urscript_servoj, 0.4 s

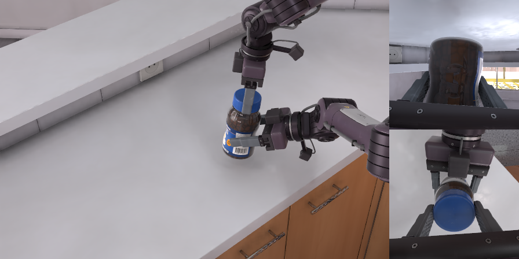R joints 122 7 -127 60 -69 41 144, 637 -87 1116, 12 6 -99, -1 100 6, 64. L joints 96 6 -118 88 -29 -61 139, 653 -81 1019, 94 -15 -31, 18 98 9, 74. Torso joints 755. Camera 613 961 1949, 11 -74 -66, -99 -11 -4
servoj([2.1372, 0.1144, -2.2252, 1.0513, -1.2040, 0.7135, 2.5074]) # right
rq_move(106) # right
servoj([1.6718, 0.0962, -2.0614, 1.5301, -0.5072, -1.0586, 2.4317]) # left
rq_move(83) # left
set_torso([0.755])

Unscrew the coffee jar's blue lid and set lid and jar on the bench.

servoj([2.1612, 0.1134, -2.2631, 1.0821, -1.1537, 0.7353, 2.3020]) # right
rq_move(130) # right
servoj([1.6755, 0.0967, -2.0652, 1.5343, -0.5042, -1.0615, 2.4368]) # left
rq_move(106) # left
